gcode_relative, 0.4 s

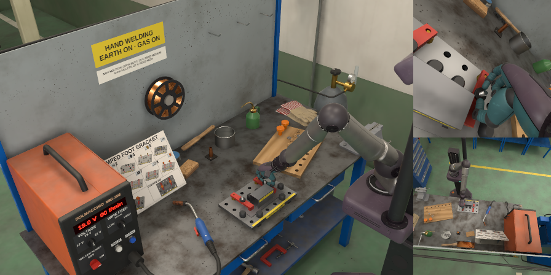R 508 185 51, 0 -7 -100, 100 0 0, 12, tips 18 28 107, 17 65 108, 6 45 63, -10 43 56, -22 42 51. Base. Camera -437 1335 1332, 63 -54 -57, -67 -74 -5

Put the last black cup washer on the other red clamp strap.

G91 G1 X0.0 Y0.0 Z0.0 A0.0 B0.0 C0.0 S19.0
M100 (thumb) -1.1 -10.1 2.7
M100 (index) -2.0 11.6 1.9
M100 (middle) 0.0 0.3 0.9
M100 (ring) 0.0 -0.6 1.2
